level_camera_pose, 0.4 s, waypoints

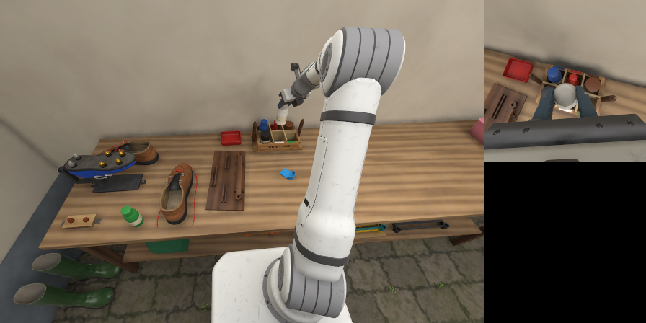R 187 498 749, -23 83 51, 91 0 41, 35. Base. Head -5 50. Camera 761, 0 77 64, 100 0 0
R547625437477583551591500541035 B500500500 E500500

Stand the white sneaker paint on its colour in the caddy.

R547644437477583551591500541031
